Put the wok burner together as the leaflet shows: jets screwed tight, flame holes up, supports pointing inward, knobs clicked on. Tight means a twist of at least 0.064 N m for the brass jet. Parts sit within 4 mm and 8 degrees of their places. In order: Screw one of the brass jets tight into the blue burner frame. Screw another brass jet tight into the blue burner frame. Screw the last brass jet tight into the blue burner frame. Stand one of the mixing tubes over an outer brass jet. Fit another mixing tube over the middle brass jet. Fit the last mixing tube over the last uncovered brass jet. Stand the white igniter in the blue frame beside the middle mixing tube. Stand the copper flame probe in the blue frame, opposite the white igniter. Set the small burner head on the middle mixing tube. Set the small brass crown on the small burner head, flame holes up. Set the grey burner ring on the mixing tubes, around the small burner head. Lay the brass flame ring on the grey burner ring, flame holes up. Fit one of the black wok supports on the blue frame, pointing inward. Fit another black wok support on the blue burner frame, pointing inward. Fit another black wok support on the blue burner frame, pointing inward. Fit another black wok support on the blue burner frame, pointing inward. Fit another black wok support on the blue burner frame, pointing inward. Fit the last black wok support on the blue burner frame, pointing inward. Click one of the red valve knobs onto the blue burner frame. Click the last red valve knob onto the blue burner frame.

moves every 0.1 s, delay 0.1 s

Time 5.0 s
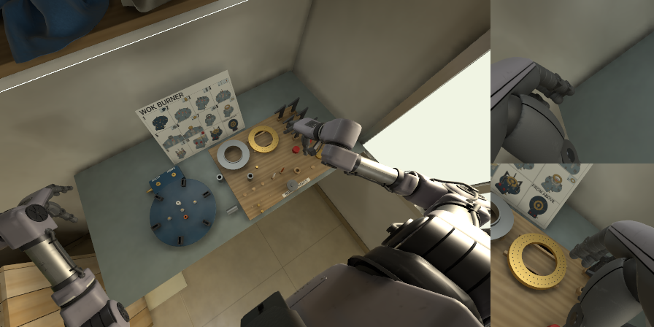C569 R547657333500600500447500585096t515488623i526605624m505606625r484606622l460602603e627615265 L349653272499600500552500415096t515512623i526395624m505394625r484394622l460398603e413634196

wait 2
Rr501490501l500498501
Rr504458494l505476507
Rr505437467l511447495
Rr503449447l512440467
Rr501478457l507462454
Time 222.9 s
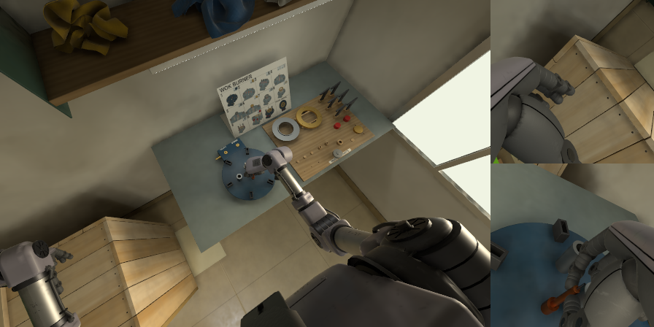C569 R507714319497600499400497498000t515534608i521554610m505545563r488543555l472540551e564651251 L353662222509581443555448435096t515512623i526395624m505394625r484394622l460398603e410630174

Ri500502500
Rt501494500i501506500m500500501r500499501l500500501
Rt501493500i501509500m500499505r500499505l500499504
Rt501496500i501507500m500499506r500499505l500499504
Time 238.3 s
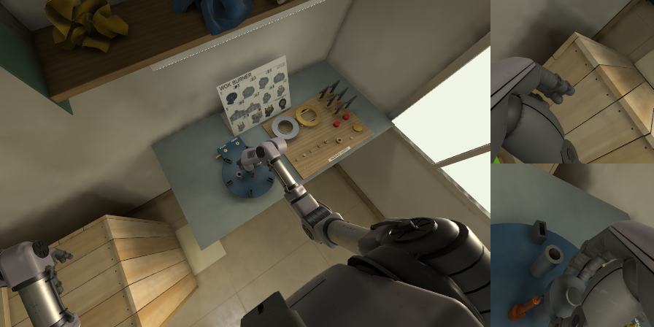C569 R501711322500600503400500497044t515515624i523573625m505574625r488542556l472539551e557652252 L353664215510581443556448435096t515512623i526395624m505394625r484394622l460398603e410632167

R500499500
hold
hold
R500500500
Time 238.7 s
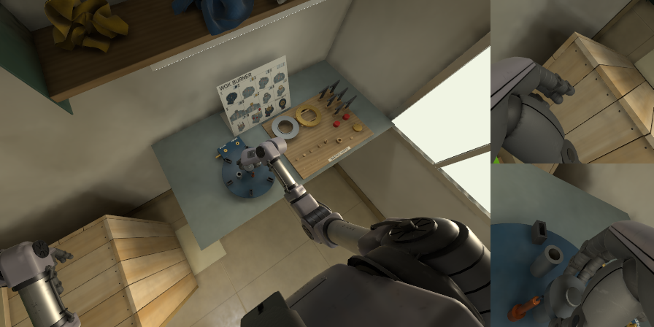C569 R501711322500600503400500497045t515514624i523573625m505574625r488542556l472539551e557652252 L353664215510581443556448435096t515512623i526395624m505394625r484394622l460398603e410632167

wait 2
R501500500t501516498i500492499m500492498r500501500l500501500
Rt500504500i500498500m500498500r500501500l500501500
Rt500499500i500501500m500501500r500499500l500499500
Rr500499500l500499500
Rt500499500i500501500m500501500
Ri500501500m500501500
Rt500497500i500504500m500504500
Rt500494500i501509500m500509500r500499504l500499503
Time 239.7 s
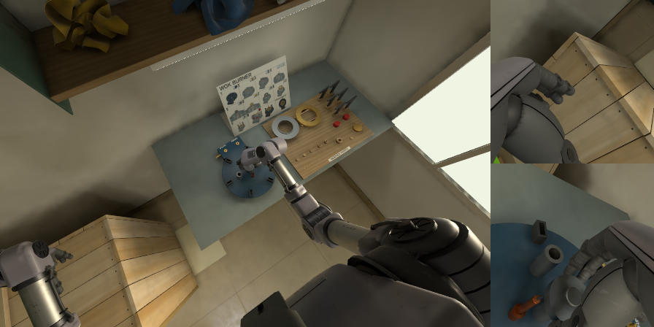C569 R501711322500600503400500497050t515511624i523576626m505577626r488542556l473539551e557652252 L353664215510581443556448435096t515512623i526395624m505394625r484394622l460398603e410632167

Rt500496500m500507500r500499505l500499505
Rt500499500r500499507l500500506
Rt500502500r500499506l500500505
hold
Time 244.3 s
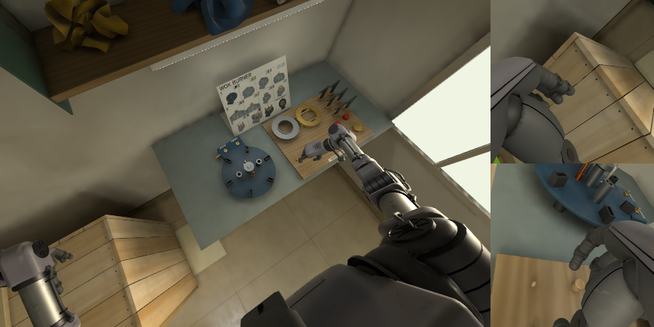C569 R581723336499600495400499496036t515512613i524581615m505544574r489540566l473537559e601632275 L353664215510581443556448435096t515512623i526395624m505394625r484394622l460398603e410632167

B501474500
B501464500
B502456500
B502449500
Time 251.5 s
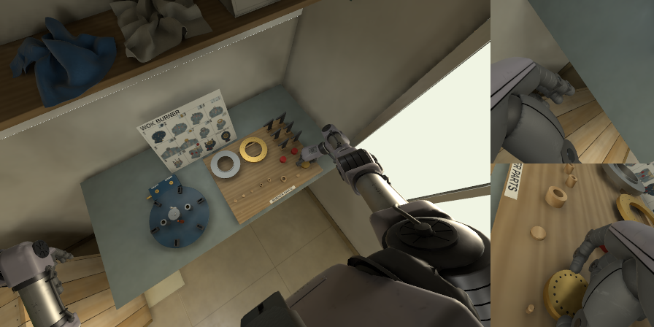C569 R583730335499600494400499491029t513515611i523574610m505544568r489540560l473538555e584626291 L355661217509581443555448435096t515512623i526395624m505394625r484394622l460398603e411630168

Rm500500497r500501497l500501498
hold
Rm500500497r500501498l500501498
hold
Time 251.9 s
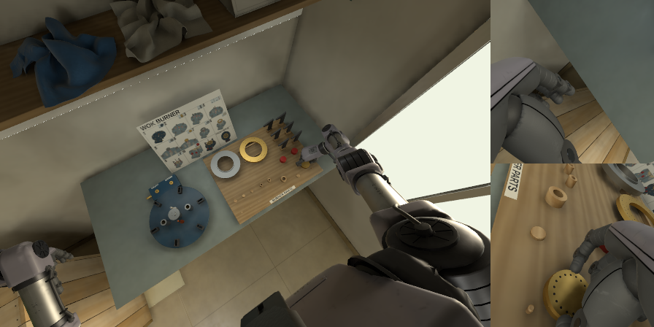C569 R583730335499600494400499491029t514515611i523574610m505544564r488541557l473539552e584626291 L355661217509581443555448435096t515512623i526395624m505394625r484394622l460398603e411630168

hold
R500500500i498476488m500501499r500501499l500501499
R501500501e503502496
R502499501e509506489
R501497501e513509484
R500496500
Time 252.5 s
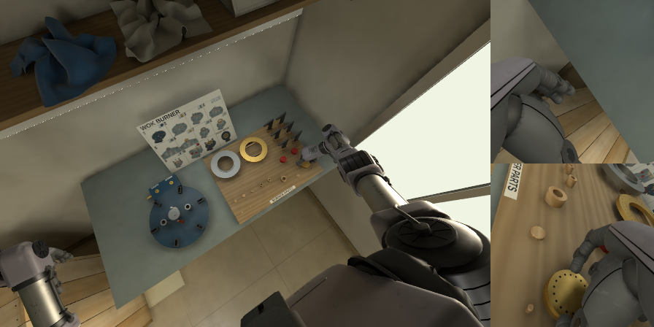C569 R583730335499600494400499490029t514515611i523574610m505545563r488543555l472540551e586627290 L354661217509581443555448435096t515512623i526395624m505394625r484394622l460398603e411630168

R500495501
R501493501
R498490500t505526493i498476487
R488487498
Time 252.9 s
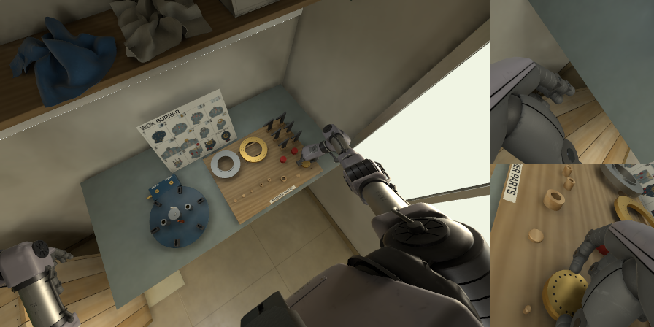C569 R583728335499600494400499490029t514515611i523574610m505545563r488543555l472540551e591630284 L354661217509581443555448435096t515512623i526395624m505394625r484394622l460398603e411630168

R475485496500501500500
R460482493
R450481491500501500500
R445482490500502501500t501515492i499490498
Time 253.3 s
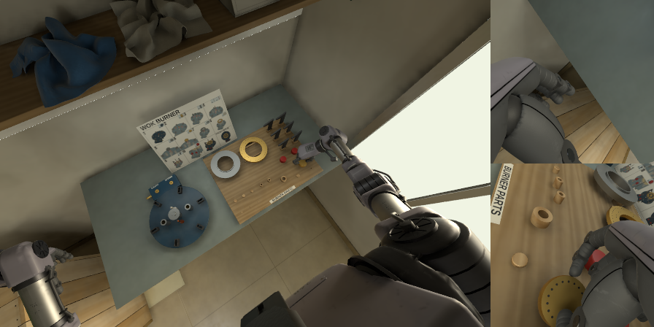C569 R574722334500600494400500491006t517531608i522558602m505545563r488543555l472540551e598633273 L355661217509581443555448435096t515512623i526395624m505394625r484394622l460398603e411630168

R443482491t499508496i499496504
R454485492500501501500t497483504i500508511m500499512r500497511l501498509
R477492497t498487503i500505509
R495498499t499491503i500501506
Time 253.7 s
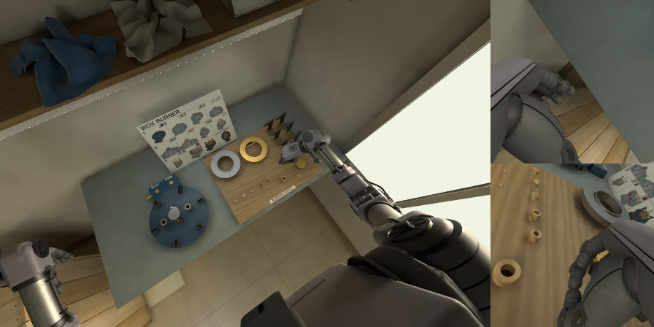C569 R552714330499600494400499493000t517538605i521552604m505544565r488542558l473539552e595639265 L354661217509581443555448435096t515512623i526395624m505394625r484394622l460398603e411630169

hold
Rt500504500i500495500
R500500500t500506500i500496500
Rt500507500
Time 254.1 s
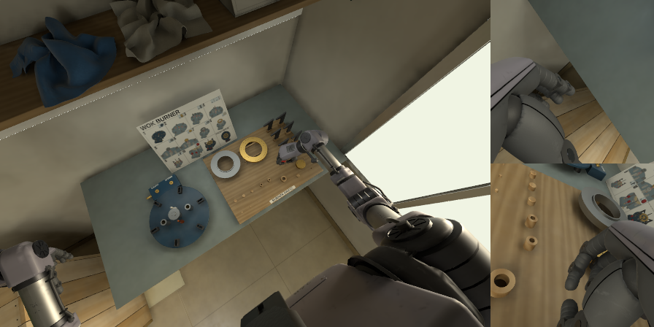C569 R550714330499600494400499493004t516529608i521553610m505544574r489540566l473538560e595639264 L354661217509581443555448435096t515512623i526395624m505394625r484394622l460398603e411630168

R501500500t500504500i501507500
R508502502t500498500i501511500
R518505503500501500500t499493500i501513500
R529507506500502500500t499490501i501511500
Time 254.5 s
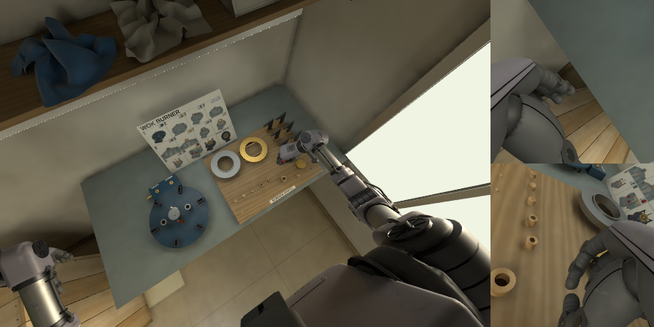C569 R551714330499600494400499493001t516535608i522557610m505544574r489540566l473538560e595639264 L354661217509581443555448435096t515512623i526395624m505394625r484394622l460398603e411630168

R538509507500502500500t500489500i501511500
R540510508500502500500t500489500i501511500
R539510507t500489502i501511502
R532508506500502500500t500490505i501510505
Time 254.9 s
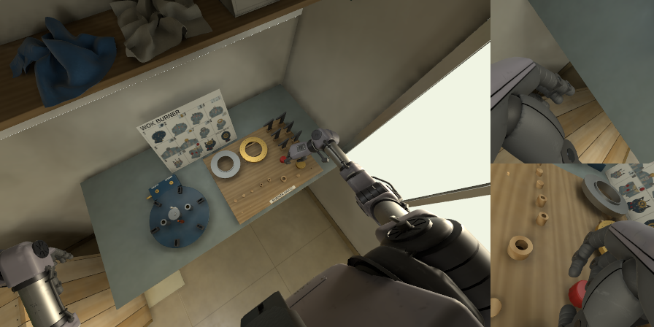C569 R566718333499600494400499496021t515522609i523571610m505544574r489540566l473538560e600635268 L355661217509581443555448435096t515512623i526395624m505394625r484394622l460398603e411630168

R525506505
R515504503
hold
hold
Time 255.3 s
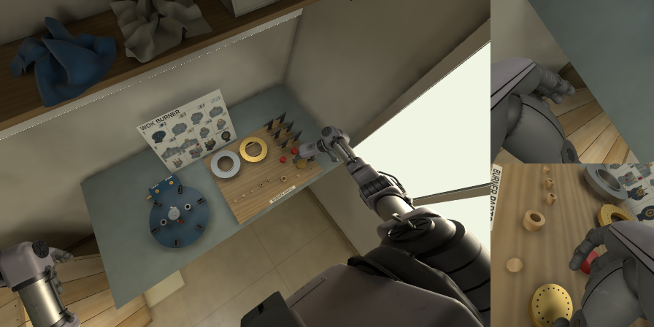C569 R577720334499600494400498498036t515512613i524581615m505544574r489540566l473538560e602632272 L355661217509581443555448435096t515512623i526395624m505394625r484394622l460398603e411630168

hold
R500509500501499500500
R500518500501498500500
R499522500500498500500
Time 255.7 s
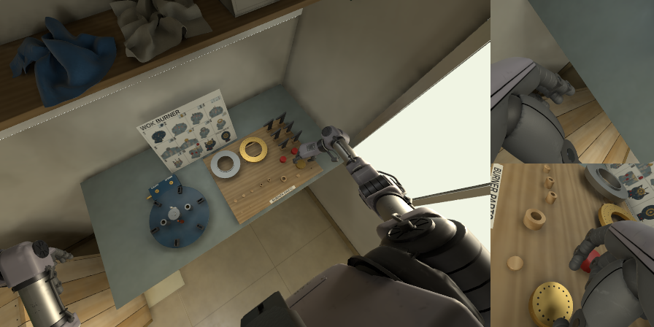C569 R577722335499600495400499497036t515512614i524581615m505544574r489540566l473538560e601632272 L355661217509581443555448435096t515512623i526395624m505394625r484394622l460398603e411630168

R499520500
R499513500
R500507500
R500504500
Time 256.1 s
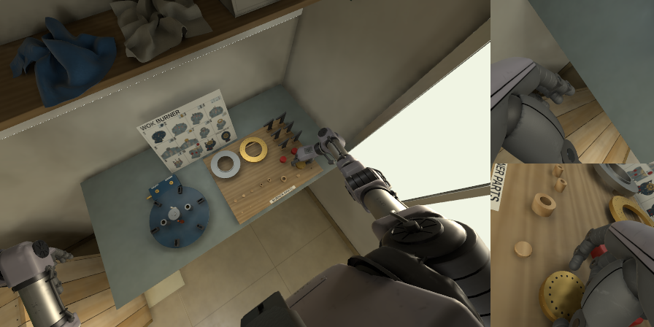C569 R576730334498600495400498495036t515512613i524581615m505544574r489540566l473538560e592633279 L355661217509581443555448435096t515512623i526395624m505394625r484394622l460398603e411630168

hold
hold
hold
Ri500496495
Ri500495495
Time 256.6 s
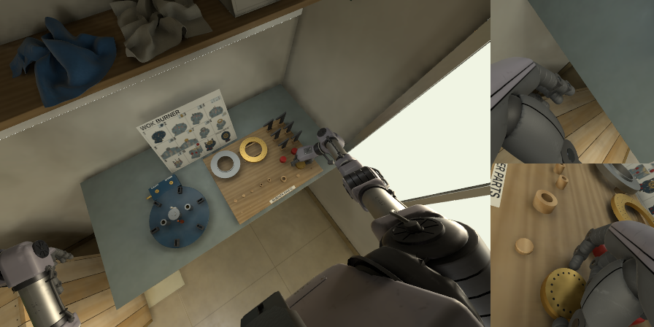C569 R576730335499600495400499495036t516512613i524581615m505544574r489540566l473538560e591633279 L355661217509581443555448435096t515512623i526395624m505394625r484394622l460398603e411630168

Ri500495496
Rt499500500i499496499
Rt500505499
Rt500517497i499489496m500500497r500500498l500500498
R500501500t502527494i499481492r500500497
Rt502529493i498479491m500500497r500500497l500500497
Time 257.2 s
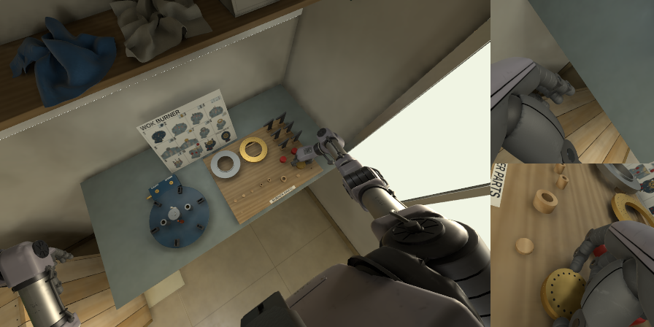C569 R576730335499600495400499496031t515513612i523575610m505544574r489540566l473538559e590633279 L355661217509581443555448435096t515512623i526395624m505394625r484394622l460398603e411630168

Rt503527491i498477490m500500497r500500497
Rt503527490m500500497r500500497l500500498
Rt504526491i498477489m500500497r500500497l500500498
Rm500500497r500500497l500500498
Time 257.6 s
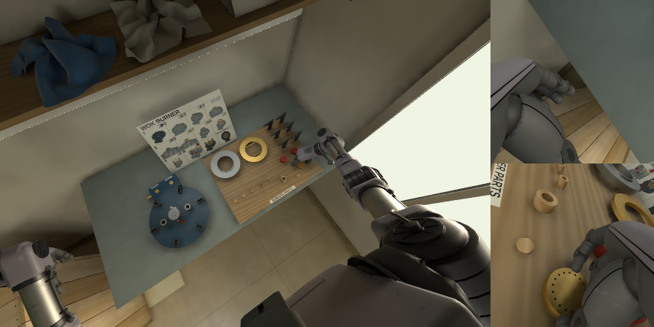C569 R576730335499600495400499495029t514516611i524575610m505544569r489540562l473538556e590633280 L355661217509581443555448435096t515512623i526395624m505394625r484394622l460398603e411630168

hold
Rm500500497r500501497l500501498
hold
Rm500500497l500501498
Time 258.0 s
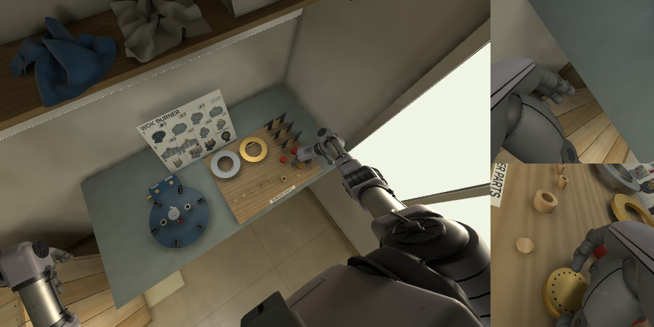C569 R576730335499600495400498495029t514516610i524575610m505544566r488541558l473538553e590633280 L355661217509581443555448435096t515512623i526395624m505394625r484394622l460398603e411630168

Rm500501498r500501499l500501498
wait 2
R499500500m500500499r500501499l500501499
R499499499
R500498499
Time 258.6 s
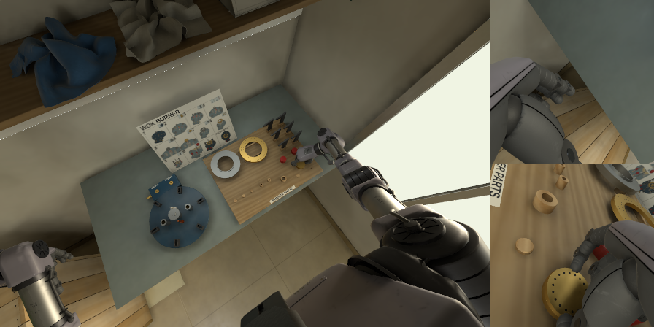C569 R576730335499600495400498495029t514516610i524575610m505545563r488542556l472540551e590633280 L355661217509581443555448435096t515512623i526395624m505394625r484394622l460398603e411630168

R501497500
R501495501
R500494501t505525493i498476488
R500492500
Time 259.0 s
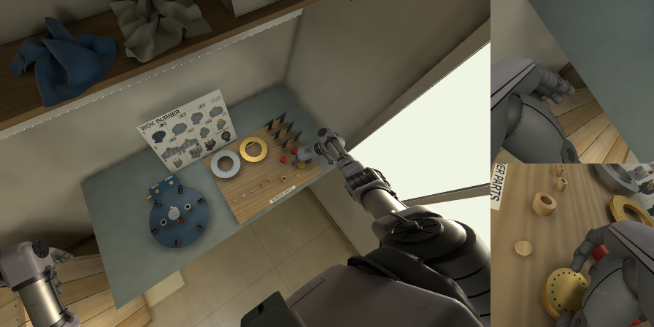C569 R576729335499600495400499496029t514516610i524575610m505545562r488543556l472540550e592633278 L354661217509581443555448435096t515512623i526395624m505394625r484394622l460398603e411630168

R497489499
R486486498
R473484495
R457481492
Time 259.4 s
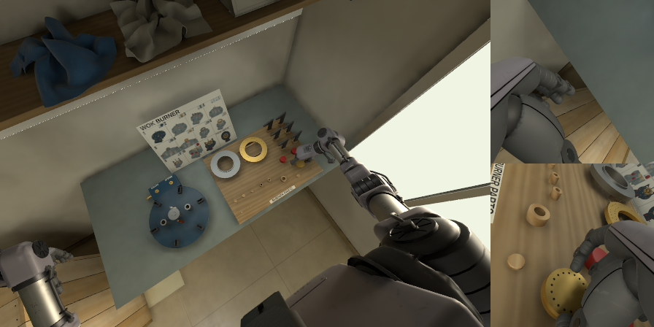C569 R573724334499600495400499495029t515516611i523575610m505545562r488543556l472540550e596634274 L355661217509581443555448435096t515512623i526395624m505394625r484394622l460398603e411630168

R447479490
R441478490500501500500
R441478490
R440478489
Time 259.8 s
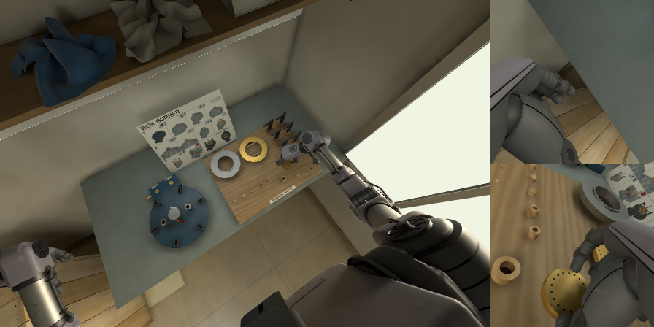C569 R550715330500600495400499496029t515516610i523575610m505545562r488543556l472540550e595639265 L355661217509581443555448435096t515512623i526395624m505394625r484394622l460398603e411630168

R441479489
R441479490500501501500
R440478490
R446480490
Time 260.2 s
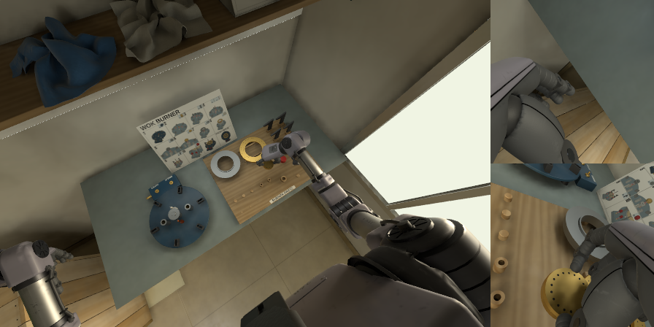C569 R525706326499600495400499497029t515516610i523575610m505545562r488543556l472540550e582645259 L354661217509581443555448435096t515512623i526395624m505394625r484394622l460398603e411630169

R452482492
R461485493
R471489495
R484494497t505525493i498476487
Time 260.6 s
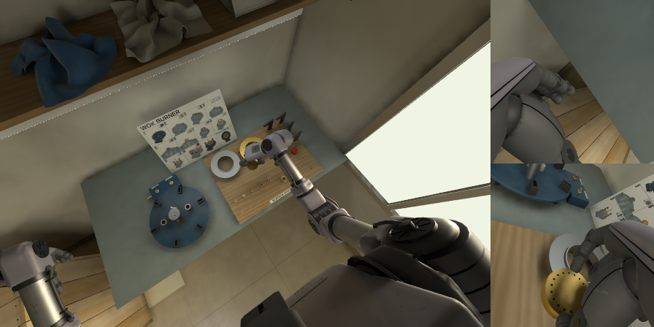C569 R507699323499600495400499497029t515516610i523575610m505545562r488543556l472540550e564649255 L354661217509581443555448435096t515512623i526395624m505394625r484394622l460398603e411630169

hold
R500499500
hold
hold
B500505500
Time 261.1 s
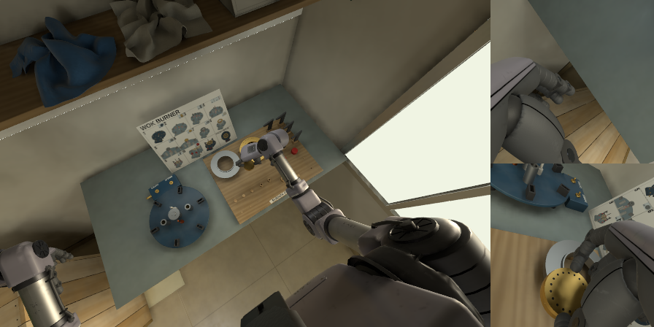C569 R504698322499600495400499497029t516516611i523575610m505545562r488543556l472540550e560649255 L355661217509581443555448435096t515512623i526395624m505394625r484394622l460398603e411630168

B500514500
B499524500
B499534500
R500500499500501500500 B499543500
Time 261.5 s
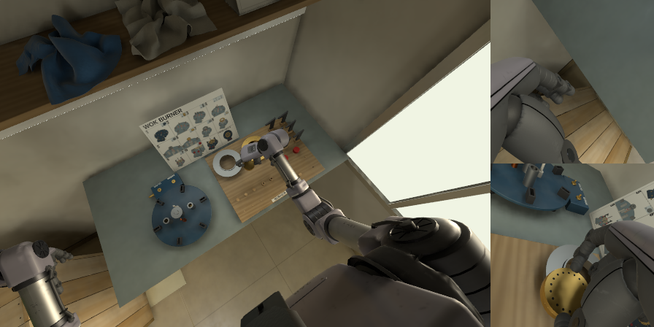C568 R503701326499600495400499496029t516516611i523575610m505545562r488543556l472540550e560651259 L355664220510581443555448435096t515512623i526395624m505394625r484394622l460398603e412633172

B499551500
R499500500 B499558500
B498563500
B498568499
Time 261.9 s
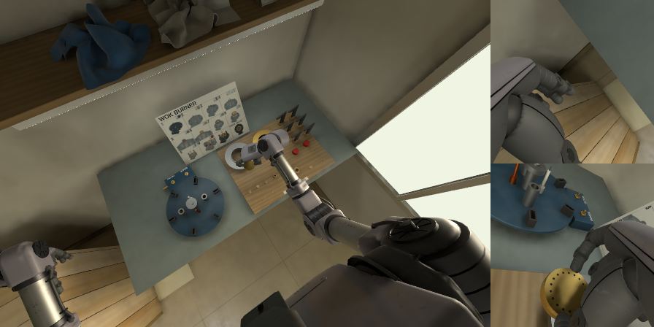C569 R503698322499600495400499497029t516516611i523575610m505545562r488543556l472540550e560648255 L354661216510581443555448435096t515512623i526395624m505394625r484394622l460398603e411630168

B498570499
B499571500
B498572500
B498569500
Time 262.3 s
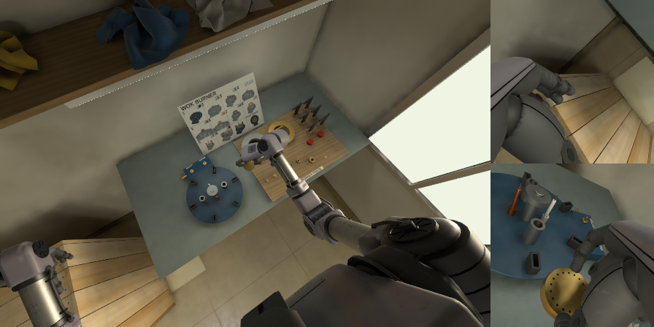C568 R501700325499600495400499497029t516516611i523575610m505545562r488543556l472540550e558650258 L353663218510581443555448435096t515512623i526395624m505394625r484394622l460398603e410631170

B498565500
B499560500
B499556500
B499549500
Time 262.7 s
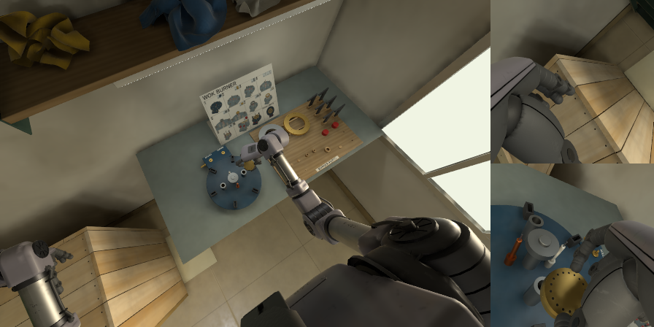C569 R502699325499600495400499498029t516516611i523575610m505545562r488543556l472540550e558650258 L352662220509581443555448435096t515512623i526395624m505394625r484394622l460398603e409631171

B499541500
B499531499
B499522499
B500512500
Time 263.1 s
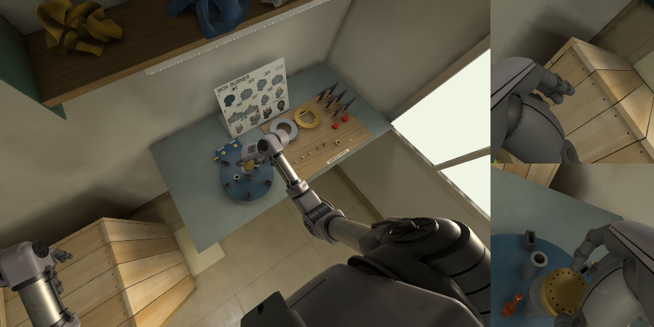C569 R502701324499600495400499497029t516516611i523575610m505545562r488543556l472540550e559651257 L354663217510581443556448435096t515512623i526395624m505394625r484394622l460398603e411632169

hold
hold
hold
hold
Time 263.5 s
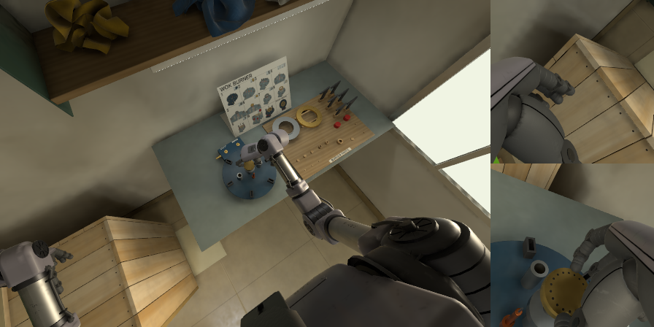C569 R501701322499600495400499497029t516516611i523575610m505545562r488543556l472540550e558651255 L353664215510581443556448435096t515512623i526395624m505394625r484394622l460398603e410632167

hold
hold
R500508501498500500500
R501516501497500499500
